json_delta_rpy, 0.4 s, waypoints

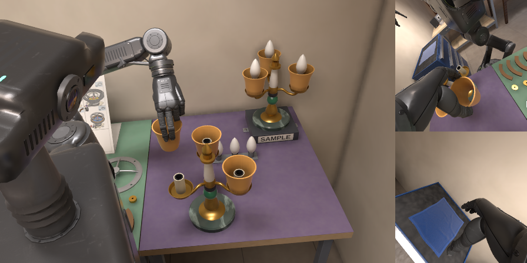R 338 -517 511, 0 0 -100, 100 0 0, 96, tips 15 -12 123, 21 106 124, 4 106 125, -13 107 122, -28 104 102. L 231 396 271, 0 1 -100, 18 98 1, 73, tips 15 -3 125, 23 -91 126, 6 -91 126, -10 -42 56, -22 -42 51. Base. Camera 91 -308 811, 24 74 -62, 93 -37 -8

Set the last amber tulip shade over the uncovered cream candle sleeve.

{"right": {"position": {"x": 0.0, "y": -0.2, "z": -0.1}}, "left": {"position": {"x": -14.4, "y": -97.0, "z": 33.6}, "rotation": {"roll": -0.4, "pitch": 0.5, "yaw": -13.8}, "grip": 0.60, "thumb": {"thumb_x": -1.0, "thumb_y": -8.0, "thumb_z": 0.0}, "index": {"index_x": 0.3, "index_y": 3.6, "index_z": -0.3}, "middle": {"middle_x": 0.1, "middle_y": 4.0, "middle_z": -0.2}, "ring": {"ring_x": -0.2, "ring_y": -0.2, "ring_z": -0.1}, "little": {"little_x": 0.7, "little_y": 0.8, "little_z": 0.6}}, "base": {"forward": 0.1, "left": 0.0, "turn_left": 0.0}}
